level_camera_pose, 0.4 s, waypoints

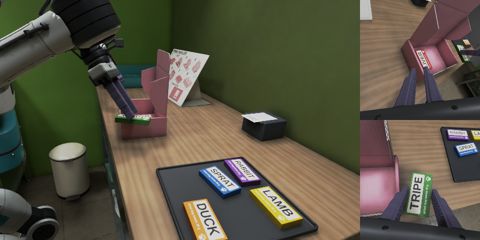R -142 240 649, 54 84 -5, 4 -9 -99, 54. L -264 204 996, 59 62 -53, -7 -61 -79, 18. Base. Camera 358, 2 37 93, 100 -5 0
R465560412554584495504491401054 L434551499559562447493439421018 B500500500

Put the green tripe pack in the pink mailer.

R464564445555582516527500404052
